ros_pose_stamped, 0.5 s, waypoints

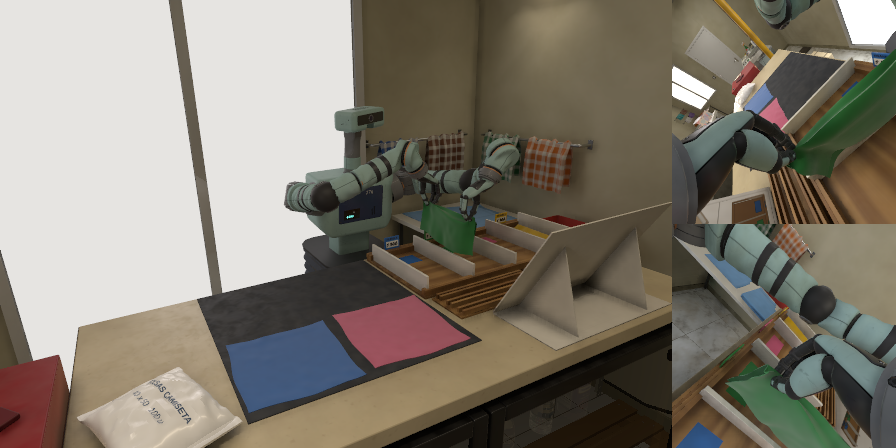R 376 109 181, 0 1 -100, -1 100 1, 1, tips 13 35 103, 18 48 104, 3 48 104. L 576 108 182, -1 0 -100, -1 100 0, 0, tips 13 -38 102, 19 -48 105, 3 -48 103. Base. Camera 1562 -772 589, -87 39 -31, 43 90 -5
right_pose: {position: {x: 0.3756, y: 0.1085, z: 0.1810}, orientation: {x: -0.005, y: 1.000, z: 0.003, w: 0.001}}
right_gripper: {position: 0.0008}
right_thumb: {thumb_x: 0.0134, thumb_y: 0.0347, thumb_z: 0.1030}
right_index: {index_x: 0.0176, index_y: 0.0479, index_z: 0.1044}
right_middle: {middle_x: 0.0033, middle_y: 0.0483, middle_z: 0.1045}
left_pose: {position: {x: 0.5763, y: 0.1083, z: 0.1817}, orientation: {x: 0.003, y: -1.000, z: 0.000, w: 0.003}}
left_gripper: {position: 0.0000}
left_thumb: {thumb_x: 0.0135, thumb_y: -0.0380, thumb_z: 0.1023}
left_index: {index_x: 0.0187, index_y: -0.0478, index_z: 0.1049}
left_middle: {middle_x: 0.0033, middle_y: -0.0477, middle_z: 0.1034}
base: {forward: 0.0000, left: 0.0000, turn_left: 0.000}

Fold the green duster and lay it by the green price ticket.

right_pose: {position: {x: 0.3754, y: 0.1094, z: 0.1771}, orientation: {x: -0.005, y: 1.000, z: 0.002, w: 0.001}}
right_gripper: {position: 0.0000}
right_thumb: {thumb_x: 0.0143, thumb_y: 0.0458, thumb_z: 0.0987}
right_index: {index_x: 0.0171, index_y: 0.0405, index_z: 0.1017}
right_middle: {middle_x: 0.0036, middle_y: 0.0444, middle_z: 0.1026}
left_pose: {position: {x: 0.5762, y: 0.1097, z: 0.1777}, orientation: {x: 0.003, y: -1.000, z: 0.000, w: 0.003}}
left_thumb: {thumb_x: 0.0144, thumb_y: -0.0478, thumb_z: 0.0982}
left_index: {index_x: 0.0175, index_y: -0.0389, index_z: 0.1015}
left_middle: {middle_x: 0.0034, middle_y: -0.0462, middle_z: 0.1027}
base: {forward: 0.0000, left: 0.0001, turn_left: 0.000}
